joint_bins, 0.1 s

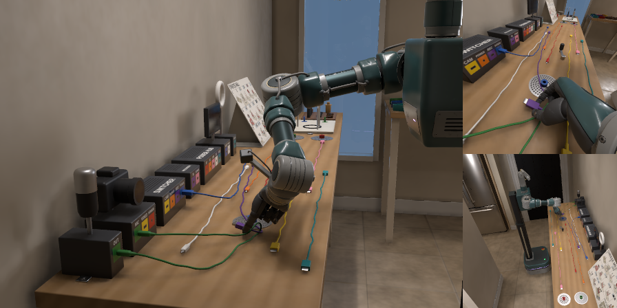R joints 80 -2 -113 94 -118 113 27, 467 42 24, 52 -5 -85, -10 -99 -1, 5, tips 16 33 125, 16 61 126, 7 45 62, -10 43 56, -22 42 51. Torso joints 735. Base. Camera 345 1136 454, 14 -96 -23, -99 -14 -2

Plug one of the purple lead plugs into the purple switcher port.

126 128 128 127 126 128 127 0 128 131 127 128 125 126 128 128 128 128 128 128 128 128 128 129 128 128 128
